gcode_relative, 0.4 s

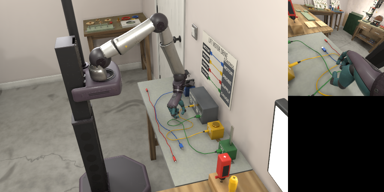R 454 -149 76, 22 -35 -91, -84 -54 0, 14, tips 17 26 107, 17 68 108, 6 43 74, -10 40 66, -21 39 60. Base. Camera 83 -1287 1044, 12 82 -56, 98 -19 -7

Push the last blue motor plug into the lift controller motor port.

G91 G1 X-26.2 Y-86.0 Z-22.0 A-0.6 B-0.1 C-14.6 S14.3
